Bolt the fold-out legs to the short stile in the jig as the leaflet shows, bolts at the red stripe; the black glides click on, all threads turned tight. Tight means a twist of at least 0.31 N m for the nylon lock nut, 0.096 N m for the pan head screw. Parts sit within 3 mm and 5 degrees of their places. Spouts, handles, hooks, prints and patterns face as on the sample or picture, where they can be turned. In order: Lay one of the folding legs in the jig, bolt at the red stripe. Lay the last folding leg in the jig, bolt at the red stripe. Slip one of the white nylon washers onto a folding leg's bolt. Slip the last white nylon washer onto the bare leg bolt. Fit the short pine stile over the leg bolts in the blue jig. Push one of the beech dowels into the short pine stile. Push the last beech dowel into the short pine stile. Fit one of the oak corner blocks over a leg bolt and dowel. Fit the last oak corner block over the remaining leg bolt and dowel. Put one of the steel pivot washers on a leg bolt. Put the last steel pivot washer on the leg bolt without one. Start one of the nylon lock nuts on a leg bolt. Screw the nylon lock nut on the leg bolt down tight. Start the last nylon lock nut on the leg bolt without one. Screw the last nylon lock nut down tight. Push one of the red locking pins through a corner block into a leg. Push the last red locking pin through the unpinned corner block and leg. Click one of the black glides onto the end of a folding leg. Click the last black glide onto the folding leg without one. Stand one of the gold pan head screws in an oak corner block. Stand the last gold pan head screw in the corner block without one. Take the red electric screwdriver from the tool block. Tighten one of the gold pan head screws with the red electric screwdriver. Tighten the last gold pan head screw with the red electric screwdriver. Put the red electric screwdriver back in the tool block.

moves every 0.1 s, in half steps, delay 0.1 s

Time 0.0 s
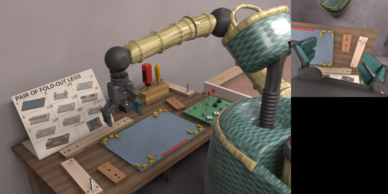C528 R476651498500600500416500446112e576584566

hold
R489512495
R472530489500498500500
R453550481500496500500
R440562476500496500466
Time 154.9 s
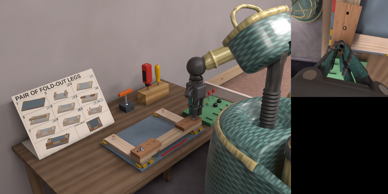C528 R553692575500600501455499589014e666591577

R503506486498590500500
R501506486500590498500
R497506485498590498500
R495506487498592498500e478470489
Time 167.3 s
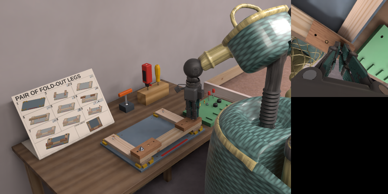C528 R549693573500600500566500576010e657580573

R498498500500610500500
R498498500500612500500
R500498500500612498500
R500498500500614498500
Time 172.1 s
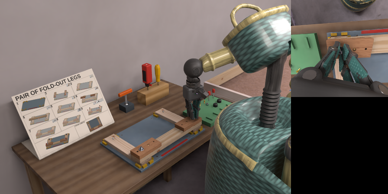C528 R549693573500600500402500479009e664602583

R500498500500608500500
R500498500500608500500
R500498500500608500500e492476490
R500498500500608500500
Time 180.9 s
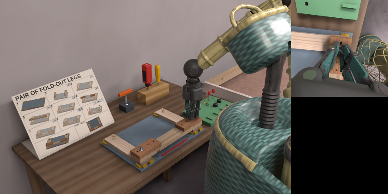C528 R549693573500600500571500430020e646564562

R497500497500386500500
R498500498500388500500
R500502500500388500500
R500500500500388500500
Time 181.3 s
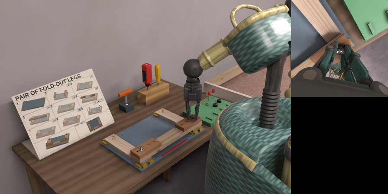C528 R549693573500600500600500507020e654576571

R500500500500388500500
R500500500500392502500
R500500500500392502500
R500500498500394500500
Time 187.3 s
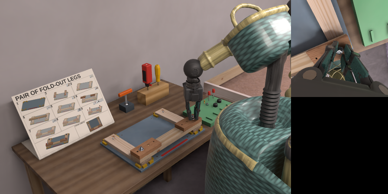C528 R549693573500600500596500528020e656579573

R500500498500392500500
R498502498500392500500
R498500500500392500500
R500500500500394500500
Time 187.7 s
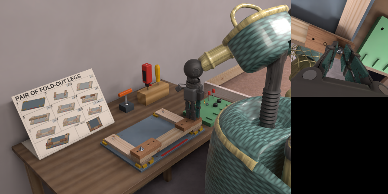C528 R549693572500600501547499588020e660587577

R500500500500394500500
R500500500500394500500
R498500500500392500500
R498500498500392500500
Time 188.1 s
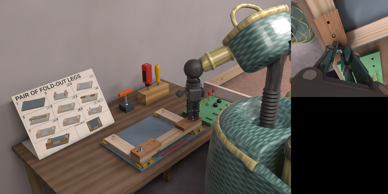C528 R549693573500600500470499596020e662594580

R500500498500392500500e509534512
R500500500500392500500
R500500500500392498500
R498498500500394498500
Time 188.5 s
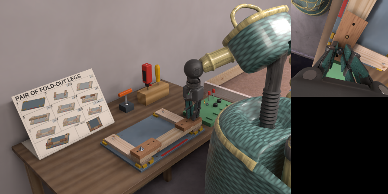C528 R549693573500600500411500545020e664600583

R498500498500394500500
R500500500500392500500
R500500500500392500500
R500500500500406500500
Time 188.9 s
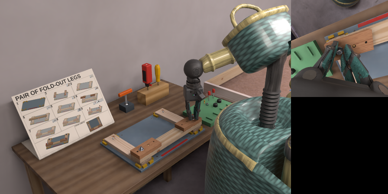C528 R549693573500600501405500468020e665605584

R498500500500446500500
R500500498500482500500
hold
hold
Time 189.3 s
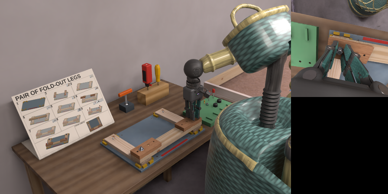C528 R549693573500600500422500438020e666606585

R500500500500544500481e498498500
R498500500500588500500
R498500500500606500500
R500498500500608500500
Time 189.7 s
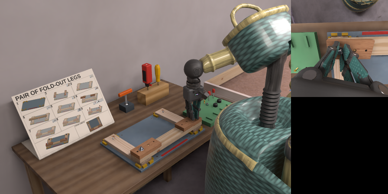C528 R549694572500600500403500474010e665604584

R500498500500608500500
R500498500500608500500e494478492
R500498500500608500500
R500498500500608500500
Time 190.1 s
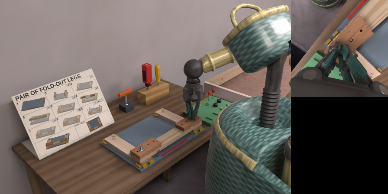C528 R549694573500600500414500551009e663599582

R500498500500608500500
R500498500500608500500
R500498500500608500500
R500498500500608500500e489472487
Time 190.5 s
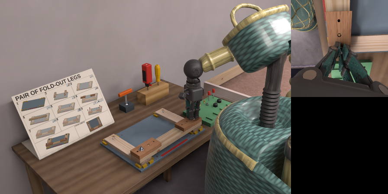C528 R549694573500600500476500597009e661592579

R500498500500608500500
R500498500500608500500
R498498500500608498500
R498498500500610498500e484464482
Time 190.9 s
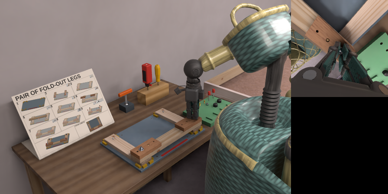C528 R549694573500600500553500585009e658585576

R500498500502608500500
R500498500500608500500
R500496500500610500500
R500496500500612500500
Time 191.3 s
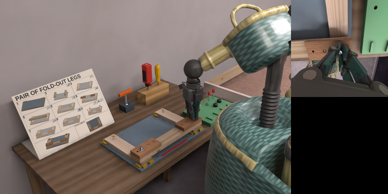C528 R549694573500600500598500521009e655577571

R500496500500612500500
R500496500500614500500
R500496500500606498500e465452465
R500496500500582498500
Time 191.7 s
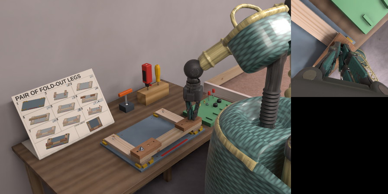C528 R549694573500600500583500444009e648567564

R500500500500496500500
hold
hold
hold
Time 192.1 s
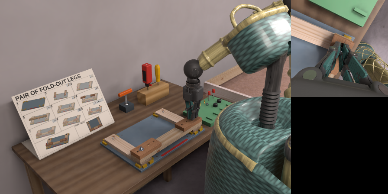C528 R549694573500600500578500438009e648567565

hold
R500500500500500500511
hold
hold
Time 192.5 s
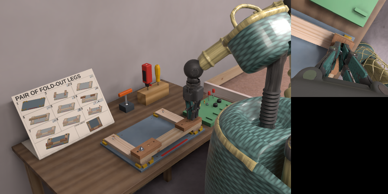C528 R549694573500600499578500438018e649568565

hold
hold
hold
R498484500
R500472502500496500500
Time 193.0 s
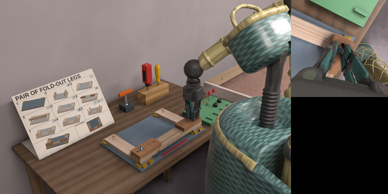C528 R549693573500600499578500438020e649567565

R509466514498480502500
R518472531493462505500
R525484545488448506500
R529494552487440505505
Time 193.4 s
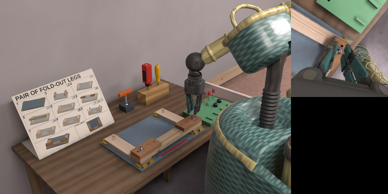C528 R552687579498600495591500459020e660574567

R527498553485438505500
R527500553485436503500
R529504554485436501500
R529506552486438499500
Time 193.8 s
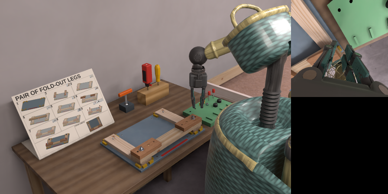C528 R558687591501598483600500505025e668588574

R529506552486438497500
R529506552487438495500
R529508554487438495500
R529510554489436493500
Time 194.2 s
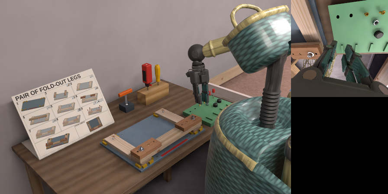C528 R565689602514596475588500548025e666595579

R529510554490436491500
R529510554490438490500
R529512554492438488500
R529514554495438487500
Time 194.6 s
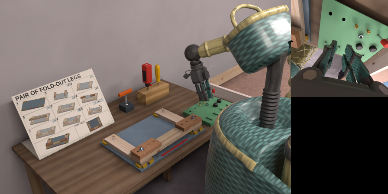C528 R571691614531592478556500583025e659599583

R528516549495440487500
R523518544497446487500
R519524535500462490500
R511526523501480494500
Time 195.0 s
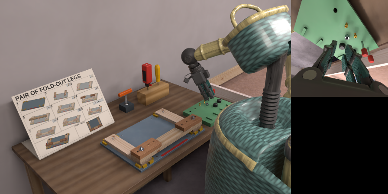C528 R576695624545589489523500597025e654600585

R506516512
hold
hold
R498500498
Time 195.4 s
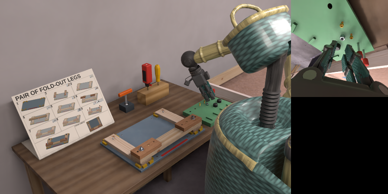C528 R577697625546588491519500598025e653601586

hold
hold
R500514498502500500500
R500528498502502502500
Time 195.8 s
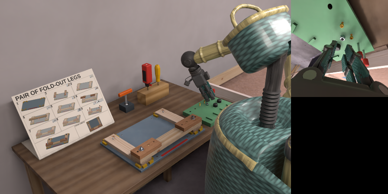C528 R577699625546588492519499598025e653601586

R500530498
R500522500502502500500
R498514500
R498508498
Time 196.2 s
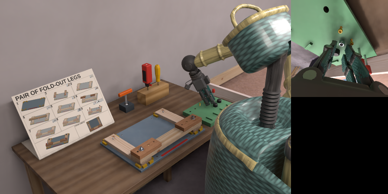C528 R577704625546589492521498598025e653603587

hold
hold
R498498500500500500481
R498498500
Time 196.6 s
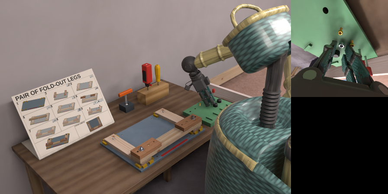C528 R577705625546589492521498598024e653603587

hold
hold
hold
hold
R500488498
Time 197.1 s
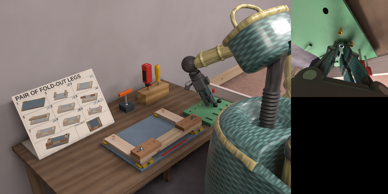C528 R577705625546589492521498598014e653603587

R497474495500498500500
R486456482500490500500
R471446467500478500500
R450446441500464500500
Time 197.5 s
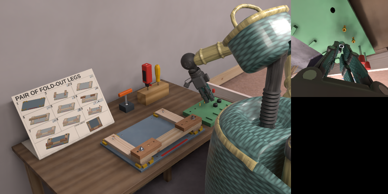C528 R574697622546589496513498599014e653599585

R434456421498452498500e469466491
R424468411500446498500
R420476408498444500500
R421480406498444500500
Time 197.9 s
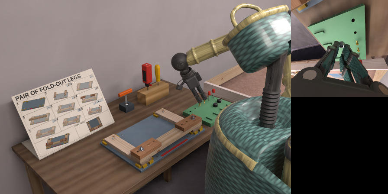C528 R559689603545588513474499597014e644591583

R421482406498444500500
R420486408500444500500
R420488408498446502500e439480490
R419490406498446502500e434484491
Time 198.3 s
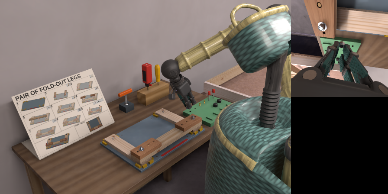C528 R542686583536588530437499578014e631585580

R419492406498444500500e431482488
R419492406500444500500e427480486
R419494406500444500500e428484484
R418494408498444500500e426486483
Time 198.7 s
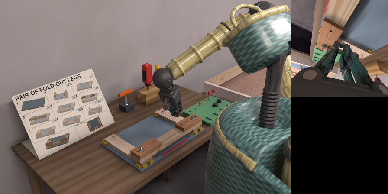C528 R525684563521588542411500546014e615581577

R417496407498444500500e426490483
R417496407498446502500
R417498405500444502500
R417500405500444502500
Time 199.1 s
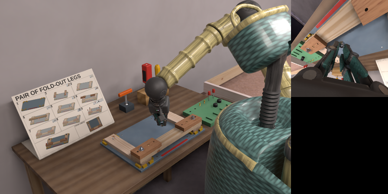C528 R508683542503588547400500506014e598578572

R417502405498444500500
R423506415498454500500
R432508427500464502500e435512481
R451514446500480502500
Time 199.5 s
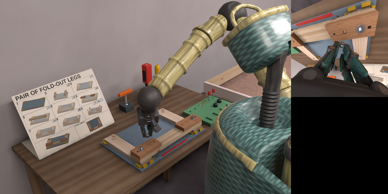C528 R492684523488588545404501472014e583579566

R469518466
R483512484
hold
hold
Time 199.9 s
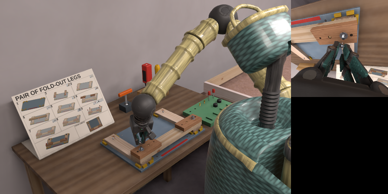C528 R488686519486588545405500469014e576580564

hold
R502500492500498502500
R506500485
R505504489
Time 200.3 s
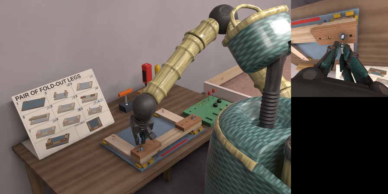C528 R488686517484588544405499469014e577580564

R501512496
R500516500
R500516500
hold
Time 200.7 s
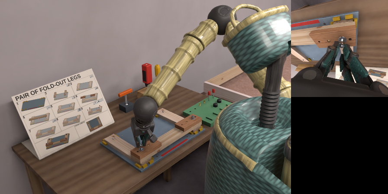C528 R488689517484588544405499469014e575581564

R500504500
hold
hold
R502504500500522500500
R504504501500546500500
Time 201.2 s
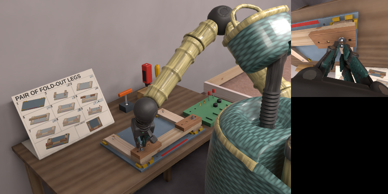C528 R489689517487588545403499474014e574581563

R506504501500554500500
R506502499500554500500
R506502499500556500500e469504485
R504502499502556500500
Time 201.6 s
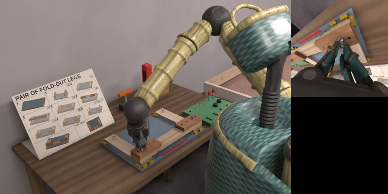C528 R490689517506589546401499514014e567580559

R504502499502554500500
R504502499502554500500
R504502499500554500500
R505502497502554502500
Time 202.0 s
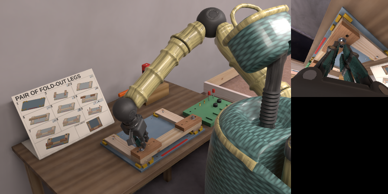C528 R491689516524588540414500551014e563581556

R505502497502554502500
R503502497502556500500
R503502497500556500500
R503502497500554500500
